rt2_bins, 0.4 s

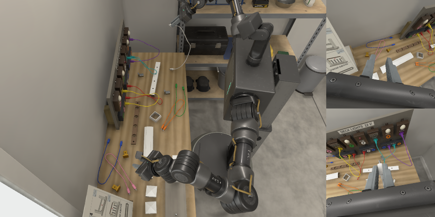R 490 -350 1227, 70 12 -71, 17 -98 0, 12. L 490 544 1177, 64 -30 -71, -42 -91 0, 26. Base. Camera 316 911 2101, 11 -58 -81, -98 -18 0

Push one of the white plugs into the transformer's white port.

0 144 149 69 127 132 127 255 128 128 128 128 128 128 194 128 128 128
